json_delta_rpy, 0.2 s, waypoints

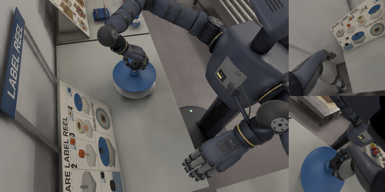R 446 -250 173, 0 0 -100, -98 18 0, 39, tips 15 22 124, 21 77 126, 4 76 125, -13 70 122, -28 72 109. L 456 231 284, 0 0 -100, -100 0 0, 96, tips 15 12 123, 21 -106 124, 4 -106 125, -13 -107 122, -28 -104 102. Base. Camera 702 268 833, -28 -45 -85, -89 45 6

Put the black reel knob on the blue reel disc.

{"right": {"position": {"x": 1.6, "y": 0.3, "z": -15.2}, "rotation": {"roll": 0.2, "pitch": 0.2, "yaw": -0.4}, "grip": 0.25, "thumb": {"thumb_x": 2.0, "thumb_y": 24.1, "thumb_z": -7.0}, "index": {"index_x": -0.8, "index_y": -17.3, "index_z": -3.2}, "middle": {"middle_x": 0.4, "middle_y": -7.9, "middle_z": -2.0}, "ring": {"ring_x": 0.0, "ring_y": -0.1, "ring_z": 0.0}, "little": {"little_x": 0.1, "little_y": -0.1, "little_z": 0.0}}, "left": {"position": {"x": 0.1, "y": -0.2, "z": -0.1}}, "base": {"forward": 0.2, "left": 0.0, "turn_left": 0.0}}
